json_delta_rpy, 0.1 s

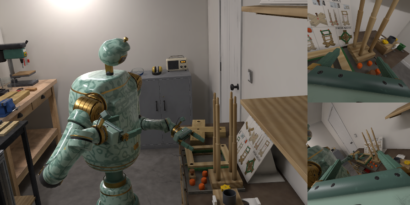R 285 -362 488, 36 93 -7, 90 -37 -23, 110. L 427 178 172, 89 -28 -35, -30 -95 -1, 110. Base. Camera 777 -1365 911, -34 89 -30, 94 33 -7

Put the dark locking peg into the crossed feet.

{"left": {"position": {"x": -0.8, "y": -0.7, "z": 0.4}, "rotation": {"roll": -0.1, "pitch": 0.1, "yaw": -0.3}}}
